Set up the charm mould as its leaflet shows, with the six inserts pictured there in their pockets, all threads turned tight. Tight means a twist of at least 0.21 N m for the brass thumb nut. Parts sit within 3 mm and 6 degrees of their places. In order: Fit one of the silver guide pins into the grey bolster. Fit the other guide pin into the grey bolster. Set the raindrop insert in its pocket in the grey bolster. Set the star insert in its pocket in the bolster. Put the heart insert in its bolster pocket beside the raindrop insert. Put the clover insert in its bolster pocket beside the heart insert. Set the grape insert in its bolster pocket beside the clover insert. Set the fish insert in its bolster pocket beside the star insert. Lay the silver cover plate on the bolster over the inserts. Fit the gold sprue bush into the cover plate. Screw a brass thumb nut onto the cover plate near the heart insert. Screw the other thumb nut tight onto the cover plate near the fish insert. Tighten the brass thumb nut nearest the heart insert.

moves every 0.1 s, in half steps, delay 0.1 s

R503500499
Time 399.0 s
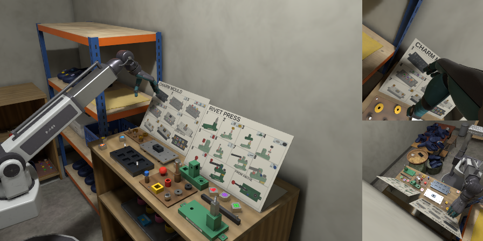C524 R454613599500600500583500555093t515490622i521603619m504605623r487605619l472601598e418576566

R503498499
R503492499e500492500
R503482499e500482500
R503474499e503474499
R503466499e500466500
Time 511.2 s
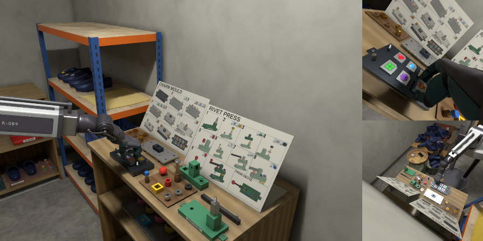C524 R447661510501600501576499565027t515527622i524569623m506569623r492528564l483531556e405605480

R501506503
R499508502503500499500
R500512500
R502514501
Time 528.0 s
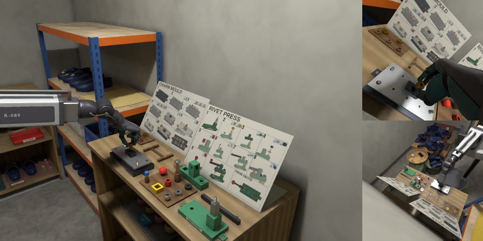C524 R444649523500600500577500564016t515532621i524563623m506563622r492529564l483531556e403596491

R497510497502500501500
R498512499t501518493
R502512501
R503516499
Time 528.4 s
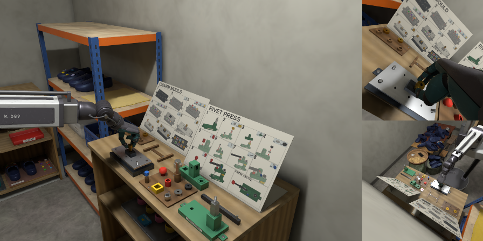C524 R444651523500600501577499564016t515532621i524563623m506563622r492529564l483531556e403597490

R501518498
R502520501
R502518501
R503512499
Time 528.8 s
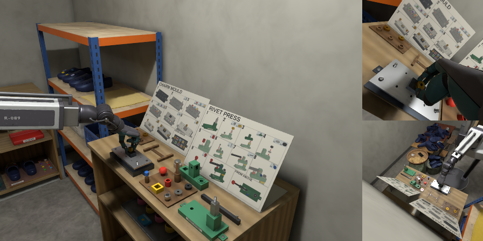C524 R444655523500600501577499564016t515532621i524563623m506563622r492529564l483531556e403601490

R501504498
R500504500500500500500
hold
Rt501514495i499492498m500492497
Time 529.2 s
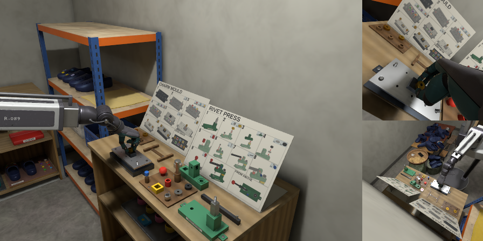C524 R444655523501600501577499564016t515532621i524563623m506563622r492529564l483531556e403601490

R503502499t500505498i500497499m500497499
R503500499t500499500i500501500m500501500r499500500
Rr499500500
R502494501i500501500m500501500r501500500
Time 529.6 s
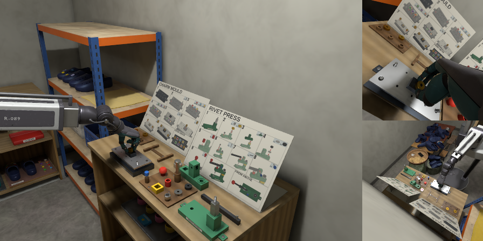C524 R444655523500600501577499564019t515530621i524564623m506564622r492529564l483531556e403601490

R501476503t500500499i500501500m500501500r501500500
R501460511t500497500i500503500m500503500
R498460542500494500500t500495500i500506500m500505500r499500503l500499504
R496470575500488500500t500495501i500505500m500505500l500499507
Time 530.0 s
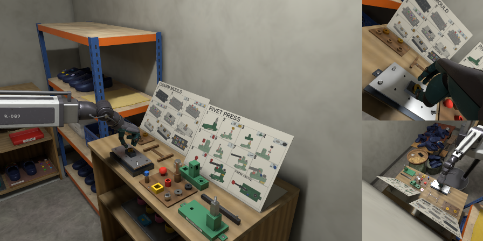C524 R444649525500600501576499565023t515528621i524567623m506566622r493529565l483531556e403597491

R494482593500486500500r499501508l500500506
R493494601500484500500l500501509
R494500604500484500500
R493500601502484501500i499500500r500501503l500501504
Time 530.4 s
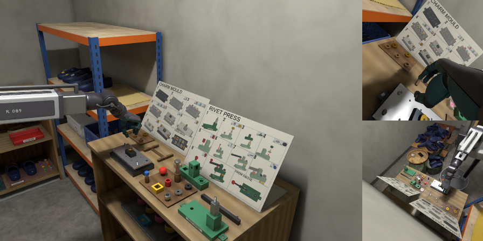C524 R442646546500600500568500573031t515524622i524571623m506571622r492529573l482531565e405594506

R493500601502484501500r500501503l500501502
R492500603502482501500l500501502
R492500603502482501500r500501502l500501502
R493502601500484500500l500501502
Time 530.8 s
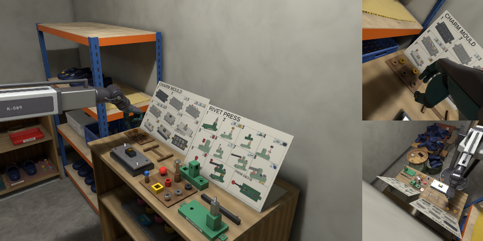C524 R440646569500600500559500581031t515524622i523571623m506571622r492531577l482532568e408594525

R495506602500484500500
R494514597502484501500l500500502
R494534587502484501500
R495554570503486499500
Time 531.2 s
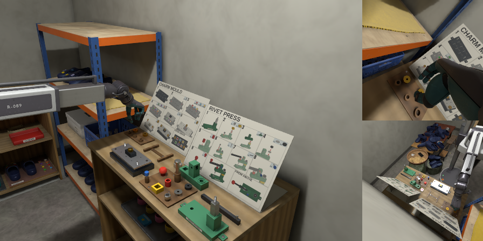C524 R438648591500600499548501588031t515524622i523571623m506571622r492531578l482532570e411595544

R500560542503490499500
R501554515
R502530501
R501510498
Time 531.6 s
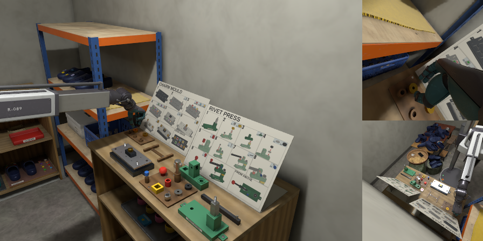C524 R438660599500600500543500590031t515524622i523571623m506571622r492531578l482532571e413605554

hold
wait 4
R501500496
hold
hold
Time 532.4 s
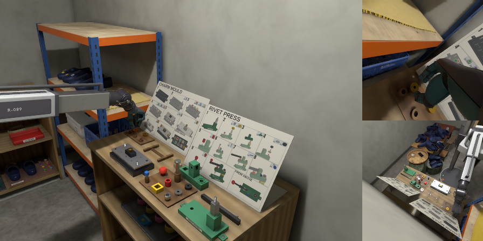C524 R438660599500600500543500590031t515524622i523571623m506571622r492531578l482532571e412607553

hold
R501514498t500496500i500504500m500505500
R496530499
R496534499
R497528497
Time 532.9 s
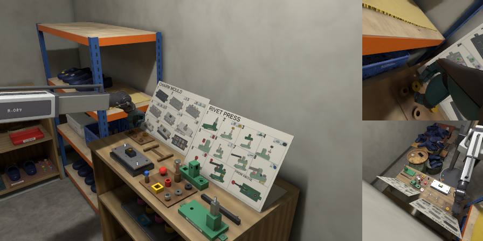C524 R437664599500600500543500590037t515522622i523574623m506574622r492531578l482532571e412609553

R501514498
hold
R501500498
hold
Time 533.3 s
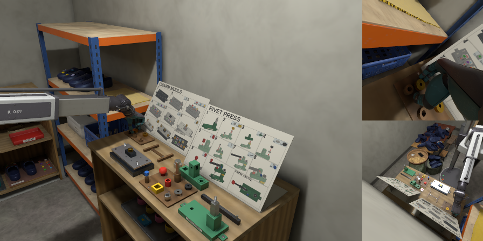C524 R437667599500600500543500590039t515521622i523575623m506576622r492531578l482532571e412613553

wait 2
Rt500504500i500499500m500498500
Rt500506500i500495500m500494500
Ri500492500m500491500
Rt500504500i500497500m500496500
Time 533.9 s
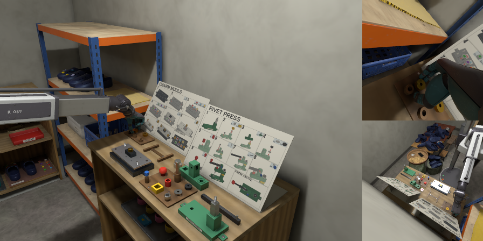C524 R437668598500600500543500590034t515524622i523573623m506573622r492531578l482532571e412613553

Rt500504500i500497500m500496500
Rt500499500i500501500m500501500
Rt501507498i500497500m500496499r500499498l501500499
Rt502516495i499493499m500492498r500499496l501499496
Rt502522492i499489498m500488496l502499496
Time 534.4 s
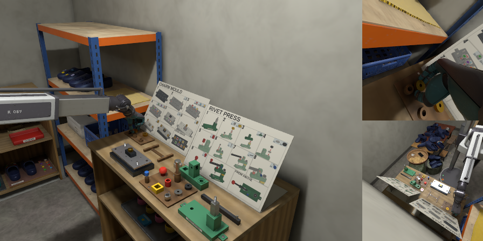C524 R437667598500600500543500590025t515528622i523568623m506568622r492531578l482532570e412613553

Rt502519493r500499496l502499496
R503490499t502520493i499488498m500488496r500499496l502500496
R503472499r500499496l501499496
R502450494500504500500i498489497r500499496l501499496
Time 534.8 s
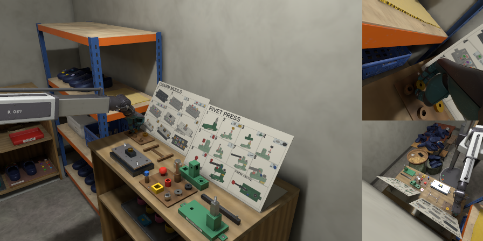C524 R437667598500600500543500590021t515530621i524567623m506566623r492530574l484531565e412612553

R502426488500512500500t502518494i498491498m499490497r500499496l500499496
R500420470500516500500t501514495i498493498m499492497r500499496
R497428446500518500500t501512496i499494498m500493497r500499496
R497448423499520502500t501511497i499495499m500494498r500499496l500501498
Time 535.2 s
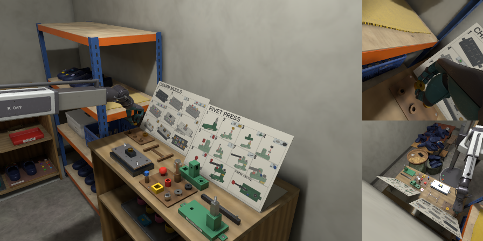C524 R437653595500600500550500587021t515530621i524566623m506566623r492529569l484530560e409600550

R498472408499520502500i499494499r500500496
R498488400500520500500t501517494i499492498m500491496
R497496398500520500500
R497500398498520499500t501516495m500491497r500501497
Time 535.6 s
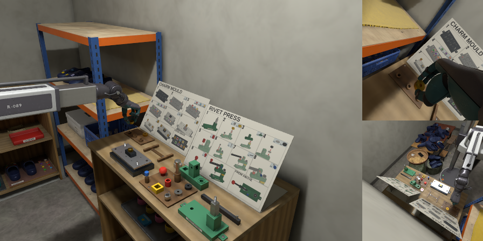C524 R435645576500600501562499578022t515529622i524566623m506566623r492528566l483531557e403593534

R496502399498518499500t502518494i498491498m500490497
R496504399499518502500t502521492i498489498m500489496
R497508404499518502500l501500500
R498518425498512499500t502520493i498490498
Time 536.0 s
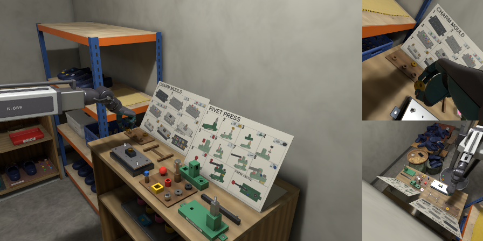C524 R434645554500600501573499568021t515530621i524566623m506566623r492529564l483531557e397593515

R501530460498506499500t502517494i498491498m499490496
R503530486t501515495i498492498m499491497
Rt501513496i499493498m500492497
Rt501512497i499494499m500493498
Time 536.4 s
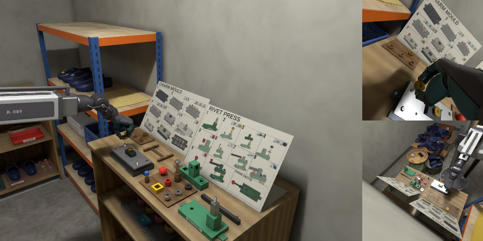C524 R434650544500600501577499564021t515529622i524566623m506566623r492529564l483531556e395597507

Rt501511497
Rt501513496
Rt501512497
Rt501509497i499495499m501495498
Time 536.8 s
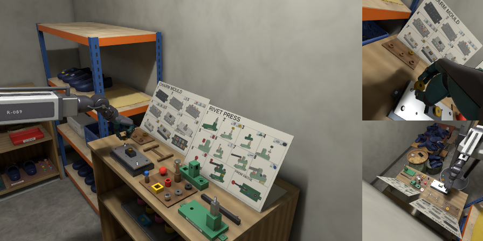C524 R434650544500600501577499564022t515529622i524566623m506566623r492529564l483531556e395597507

Rt501507498i499496499
Rt500506498i500497499m500496498r499500500l500500502
R501506498i500498500m500497499r499501501l500500504
R501512498t500510497i499496499m500495498
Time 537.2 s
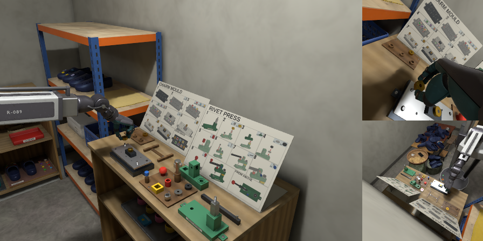C524 R434651544500600501577499564023t515528622i524566623m506566623r492529564l483531557e395597507

R502516501t501514496i499494499m500493498r500500499l501500502
R502518501l501500500
R501518498i499494499r500500497l501500499
R501514498t501512496
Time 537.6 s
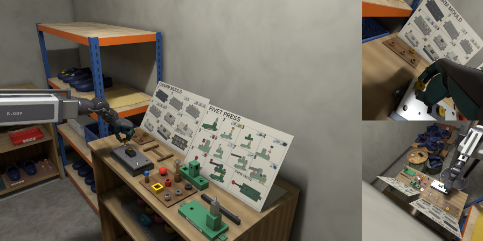C524 R433655544500600500577499564022t515529622i524567623m506566623r492529565l483531558e395601507

R502512501t501511497
R502510501t501510497i499495499m500494498l501500500
R503510499t501509498r500500498
R501510498t501508498i499496499m500495498
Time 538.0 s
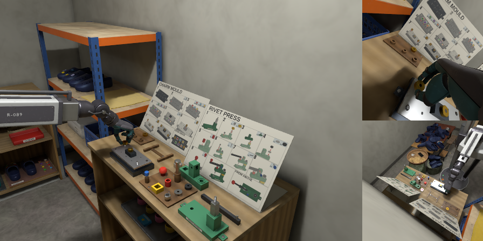C524 R433657544500600501577499564022t515529622i524567623m506566623r492529564l483531557e395602507

Rt501507498
R502502501i499497499r499500499l501500502
Rt501509497i499496499
Rt501513496i499494499m500494498
Rt502517494i499492498m500491497l500500501
Rt501509498i500496500m500496499r500500499
R504500499t500499500i500501500m500501500r500500499l501500500
R508500503r501500500l501500500
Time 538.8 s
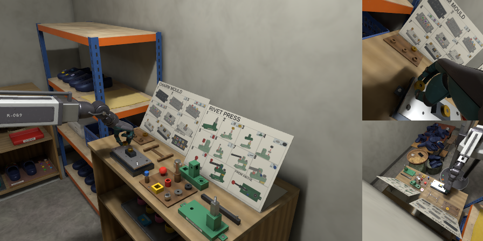C524 R434658544500600501577499564023t515528622i524566623m506566623r492529565l482530558e395603507

R509500505t500499500i499501500m500501500r500500499
R511500506i500502500m500502500r499500500
R513500506t500501500i500502500r499500500
R511500512t500499499i500505500m500505500l500500501
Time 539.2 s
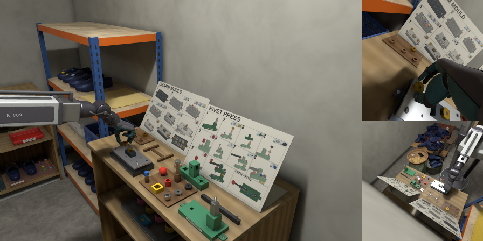C524 R435658545500600500577500564032t515521623i523568623m506568623r492529565l483530557e397603509

R507502522t500498499i500508500m500508500r500501506l500500506
R509502529t500500498i500506500r500501507l500500507
R513502530500500500500t502504498r500501504l500501508
R520502528t502508498r499501503
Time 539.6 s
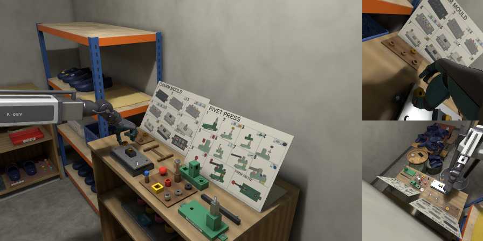C524 R436658549500600500577500564049t517511623i523576623m506576623r492530571l482530564e398603513

R533502522t498511498r499501503
R539500505t495510498r499501503l500501502
R537500483t492509498r500501503l501501502
R526500467t490504499l501501502
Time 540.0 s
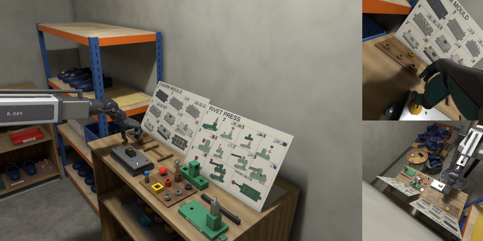C524 R442658552500600500577500564038t521523621i523576623m506576623r491531575l482531567e403603516

R505502461t492499500r500500502l500501502
R486500468t499496501l500501502
R475500481t502495502r500500501l500501502
R472500495
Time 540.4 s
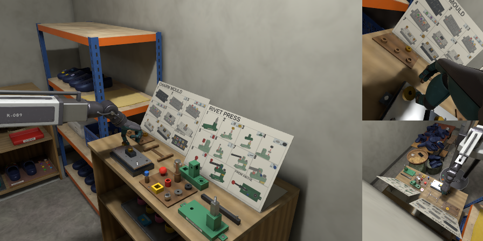C524 R442658545500600500577500564037t512524620i523576623m506576623r491531577l482532569e403603510

R472500507t504494502
R479502518t506495501
R487502525t508498501
R499500527t509502500
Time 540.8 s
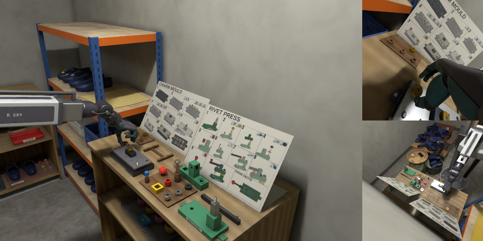C524 R436658546500600500577500564047t510514622i523576623m506576623r491532578l482533570e398603510

R509500529t508506500
R521502526t505509499
R531502521t501511499
R538500507t498512498
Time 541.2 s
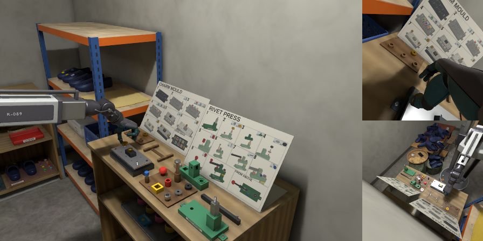C524 R438658551500600500577500564049t522512623i523576623m506576623r491532578l482533570e399604514

R539500486t496510498
R526502469t494505499
R505502461t492500500
R486502466t491496501
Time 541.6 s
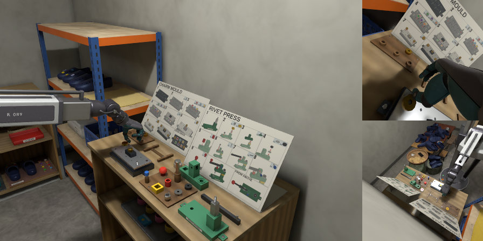C524 R444658548500600500577500564033t521528620i523576623m506576623r491532578l482533570e405604513

R474502478t492492502
R471502492t495489503
R473502505t499487503
R479500518t503489502
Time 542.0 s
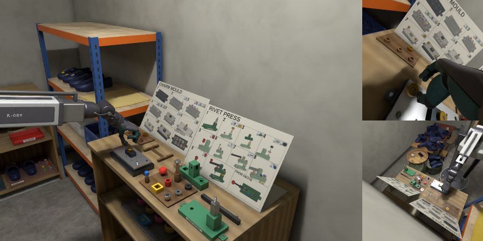C524 R439658544500600500577500564037t508524621i523576623m506576623r491532578l482533570e400604508

R487500525t506493501
R497500527t509498501
R507500528t510503500
R520502528t509507499
